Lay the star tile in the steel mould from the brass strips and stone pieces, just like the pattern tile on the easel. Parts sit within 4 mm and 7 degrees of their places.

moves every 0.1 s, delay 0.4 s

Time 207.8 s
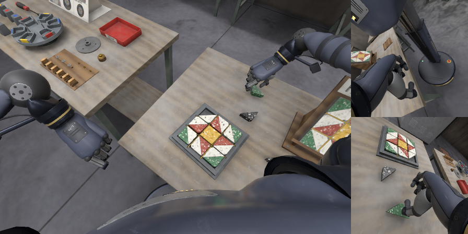C561 R587636361499600499407499462024t516519606i517574608m506543574r490540566l479539560e617560303 L447608279500600500421500561022t516479606i517427607m506456574r490460566l479461559e368558249

hold
R500500500
R500501500
R500505500
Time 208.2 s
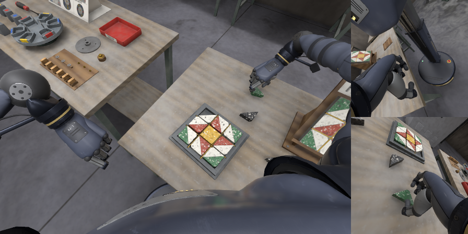C561 R592641364499600500410499456024t516519606i517574608m506543574r490540566l479539560e612563308 L447608279500600500421500561022t516479606i517427607m506456574r490460566l479461559e368557249

R499509500t500502500i500498500
R499511500i500497499r500500499l500500499
R500510499t500502500i500499500r500499500l500501500
R500506499t500503499i500497499r500500499l500500499
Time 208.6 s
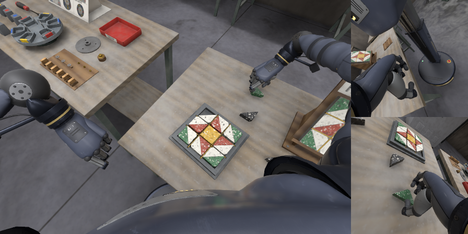C561 R592642364500600500410499456024t516519606i517574608m506543574r490540566l479539560e612563308 L447607279500600500421500561022t516479606i517427607m506456574r490460566l479461559e368557249

Rt500501500i500500501r500500501l500500501
hold
Rt500503501i500497501
Rt501504500i501495500
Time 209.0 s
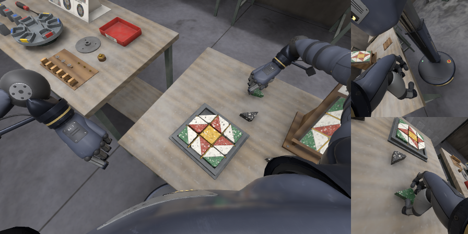C561 R592646364500600500410499456020t516522606i517571607m506543574r490540566l479539559e611565309 L447608279500600500421500561022t516479606i517427607m506456574r490460566l479461559e368557249

Rt501501500i501495500r500500499
Rt500502499i500498499l500500499
Rt501506498i501494497m500500498r500500497l500500497
Rt501511496i502491495m500500497r500500497l501500497
Rt501511496i502490495m500500497r500500497
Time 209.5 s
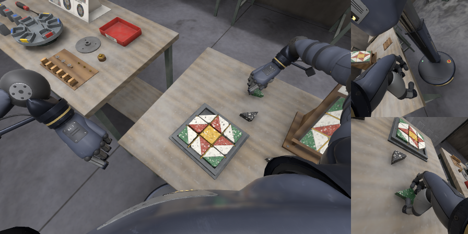C561 R592646364500600500410500456017t517523607i517569609m506543574r490540567l479539560e611565309 L447608279500600500421500561022t516479606i517427607m506456574r490460566l479461559e368557249

Rt501512496i502488495m500500497r500500497l501501497
Rm500500497r500500497
Rm500500497r500500497l500500498
Rm500500497r500500497l500500498
R500499500500501500500
R500496500500502500500m500500497r500501498l500501498
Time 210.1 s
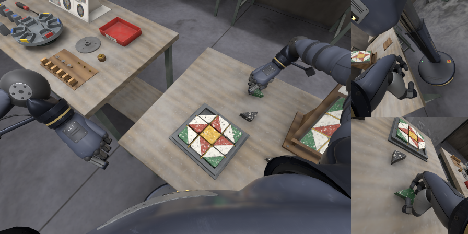C561 R592646364500600500410500456017t517524607i518569608m506543570r490540562l479540556e611565309 L447608279500600500421500561022t516479606i517427607m506456574r490460566l479461559e368557249

R498491501500504500500
R491484502500509500500
R483479503500515500500m500501498r499501499l500501499
R472477503500518500500
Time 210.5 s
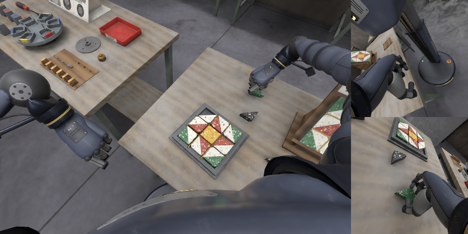C561 R592646364500600500410500456017t517524607i518568608m506543566r491540559l479540553e611565308 L447608279500600500421500561022t516479606i517427607m506456574r490460566l479461559e368557249

R463477503500518500500
R459479499501518500500m500501500r500501499e512486489
R459483495501519500500e512486487
R462488489500519500500e511490487
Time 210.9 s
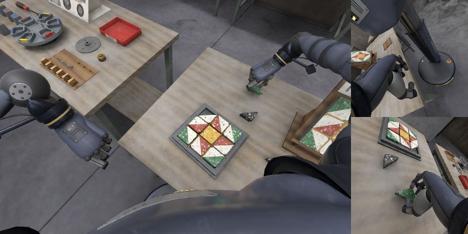C561 R586639365500600500404500472017t517524607i518568608m506544563r490541557l478541552e617560304 L447607279500600500421500561022t516479606i517427607m506456574r490460566l479461559e368557249

R465491485500519501500e510491488
R469495482500519501500e510492487
R472497480500519501500e509494487
R474499479500519500500
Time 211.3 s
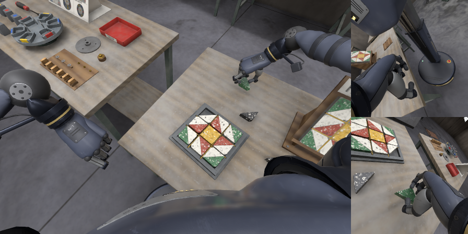C561 R569631364501600500400501500018t517524607i518568608m506545563r490542556l478542551e622555299 L448608279500600500421500561022t516479606i517427607m506456574r490460566l479461559e369558249

R476499479500519500500
R478501479500519501500
R480502479500519501500
R481503480500519500500
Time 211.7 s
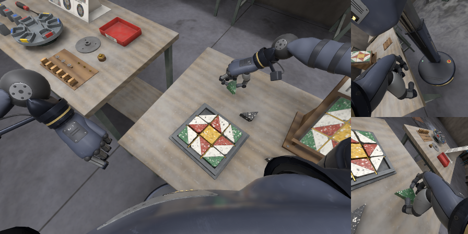C561 R555629356501600500404501528018t517524607i518568608m506545563r490542556l478542551e625552294 L447607279500600500421500561022t516479606i517427607m506456574r490460566l479461559e368557249

R482504482500519500500
R483505484500520500500
R484505486500520500500
R486505489500519500500
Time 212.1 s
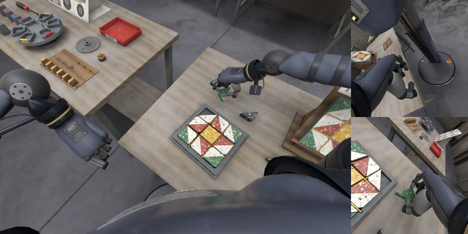C561 R546629347500600500416500554018t517524607i518568608m506545563r490542556l478542551e627552291 L447608279500600500421500561022t516479606i517427607m506456574r490460566l479461559e368558249

R489506491500519500500
R490506493500519501500
R491505494500519501500
R494505496500519500500
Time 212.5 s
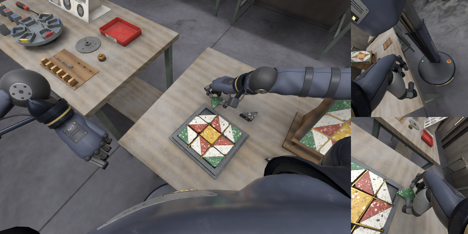C561 R539632340501600500435500576018t517524607i518568608m506545563r490542556l478542551e625556294 L447608279500600500421500561022t516479606i517427607m506456574r490460566l479461559e368558249

R495505497500519499500
R496505497500519499500
R497504498500519500500
R499503499500517500500e488509511
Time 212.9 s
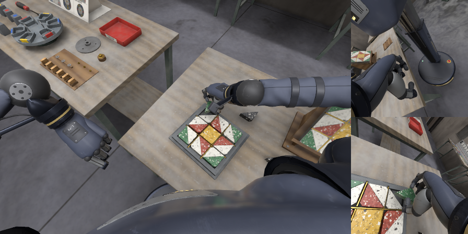C561 R535634337499600500459500591018t517524607i518568608m506545563r490542556l478542551e620562298 L447608279500600500421500561022t516479606i517427607m506456574r490460566l479461559e368557249

R500502499500513500500
R500500499500507499500
R500500500500503499500
hold
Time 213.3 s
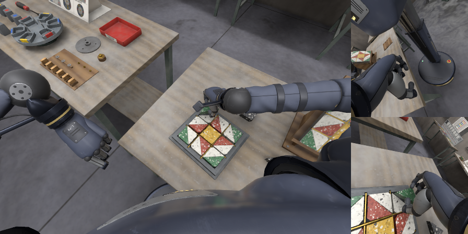C561 R533636336499600500487500599018t517524607i518568608m506545563r490542556l478542551e615568303 L447608279500600500421500561022t516479606i517427607m506456574r490460566l479461559e368558249

hold
R500502500
R501505501
R501506500
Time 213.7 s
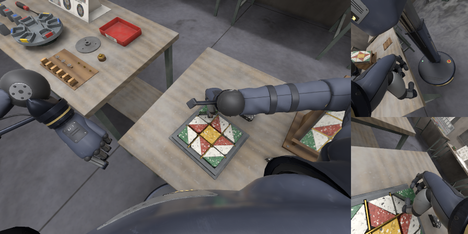C561 R533637336500600500497500600018t517524607i518568608m506545563r490542556l478542551e613569304 L447607279500600500421500561022t516479606i517427607m506456574r490460566l479461559e368557249

R500506500500500501500
R500505499
R500504499
R500504499
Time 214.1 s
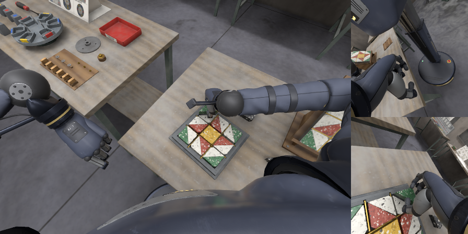C561 R533638336500600500497500600018t517524607i518568608m506545563r490542556l478542551e613570304 L447607279500600500421500561022t516479606i517427607m506456574r490460566l479461559e368557249

R500505499t500510496i501492497
R500505500t500503499i500497499
R500504500t500499500i500501500
R500502500t500497500i500502500
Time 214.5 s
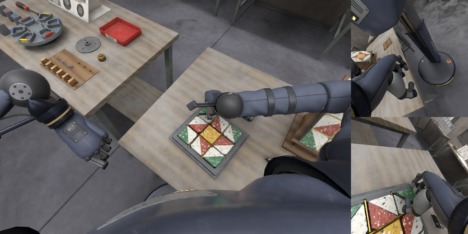C561 R533640336499600500497500600018t517524607i518568608m506545563r490542556l478542551e613571304 L447607279500600500421500561022t516479606i517427607m506456574r490460566l479461559e368557249

Rt500496501i500504500
R500500500t500497500m500499504r500499502l500499502
Rm500498507r500498506l500499503
R501499500t499500499i499501500m500498508
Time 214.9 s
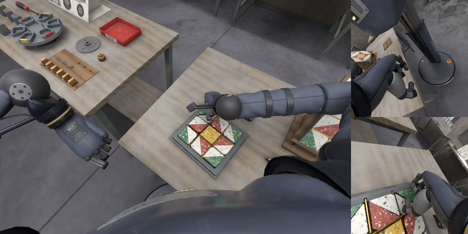C561 R533642336499600500497500600018t517524607i517569608m506545563r490542556l478542551e613572304 L447607279500600500421500561022t516479606i517427607m506456574r490460566l479461559e368557249

R501493500m500500506l501498505
R503485501t499498500i499504500m500500504r500500502l501499504
R513478503t499490507i499510507r500500502l500499504
R524475505t499490509r500500502l500500502
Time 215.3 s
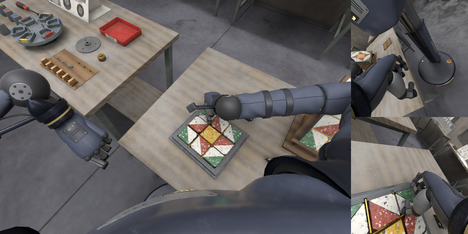C561 R533643336499600500497500600023t517520607i517572608m506544567r490541559l478541553e613572304 L447608279500600500421500561022t516479606i517427607m506456574r490460566l479461559e368557249

R535475508i499507506r500500502
R543477510t499497502r500500502
R547479511
R547482511500500499500
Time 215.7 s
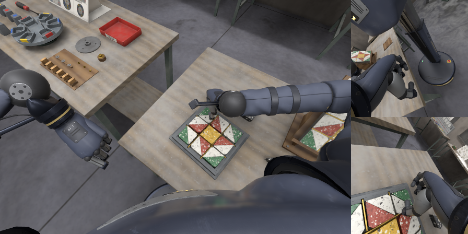C561 R536637336499600500497500600028t516517609i516577610m506543573r490540563l479539558e616568302 L448608279500600500421500561022t516479606i517427607m506456574r490460566l479461559e369557249

R543484511m500500501
R537487510
R528491507
R519494505
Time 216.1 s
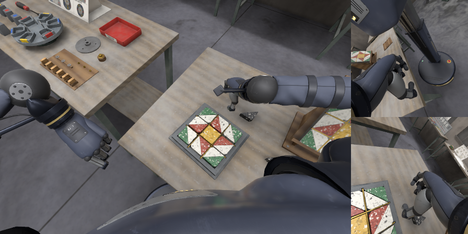C561 R553627341499600500497500600039t515509615i515584616m506543574r490540566l479539559e628555288 L447607279500600500421500561022t516479606i517427607m506456574r490460566l479461559e368557249

R509497503
hold
hold
hold
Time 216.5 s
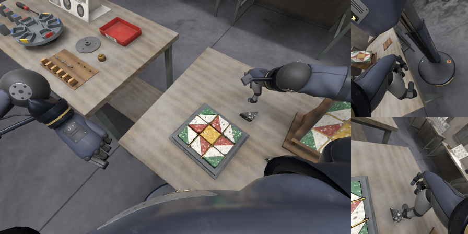C561 R571621345500600500497500600039t515509615i515584616m506543574r490540566l479539559e634546275 L447607279500600500421500561022t516479606i517427607m506456574r490460566l479461559e368557249

hold
hold
hold
hold
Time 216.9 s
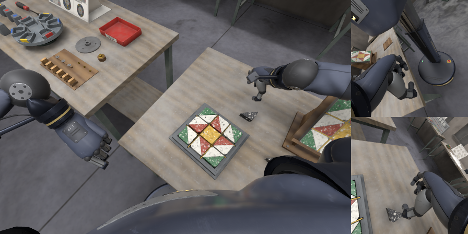C561 R572620346500600500497500600039t515509615i515584616m506543574r490540566l479539559e634546274 L447608279500600500421500561022t516479606i517427607m506456574r490460566l479461559e368557249

hold
hold
hold
hold
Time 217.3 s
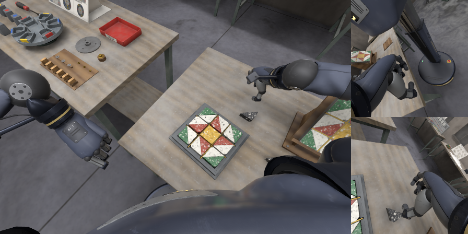C561 R572620346500600500497500600039t515509615i515584616m506543574r490540566l479539559e634546274 L447607279500600500421500561022t516479606i517427607m506456574r490460566l479461559e368557249

hold
hold
hold
hold
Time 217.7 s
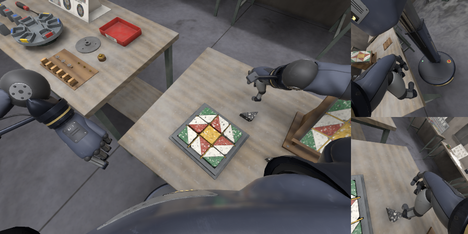C561 R572620346500600500497500600039t515509615i515584616m506543574r490540566l479539559e634546274 L447607279500600500421500561022t516479606i517427607m506456574r490460566l479461559e368557249

done
